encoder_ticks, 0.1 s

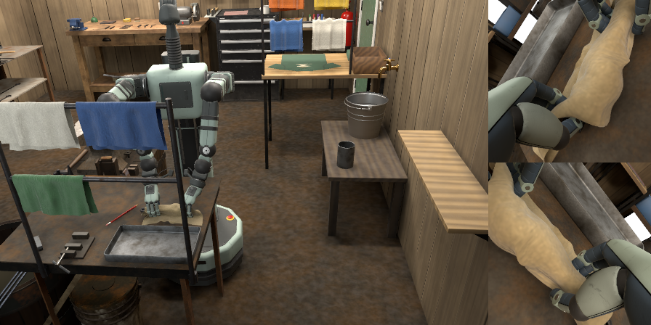R joints 99 7 36 93 26 31 -9, 538 -55 732, 2 9 -100, 100 6 3, 13, tips 14 29 103, 17 54 105, 4 55 104, -10 58 102. L joints 106 -4 6 89 -13 17 -22, 552 72 733, -1 -6 -100, -89 46 -2, 0, tips 18 -42 99, 17 -54 105, 3 -48 103, -10 -48 102. Torso joints 691. Base. Camera 1969 364 1724, -88 -3 -47, -1 100 -4
3175,2125,2462,3105,2348,2399,1941,13,14,29,103,17,54,105,4,55,104,-10,58,102,3251,1998,2114,3055,1902,2246,1798,0,18,-42,99,17,-54,105,3,-48,103,-10,-48,102,691,0,0,2048

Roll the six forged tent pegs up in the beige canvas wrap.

3172,2125,2461,3101,2347,2395,1940,10,13,29,103,17,51,104,4,54,104,-10,56,102,3247,1998,2113,3052,1902,2243,1797,0,17,-59,89,16,-35,98,4,-41,101,-10,-47,102,691,0,0,2048
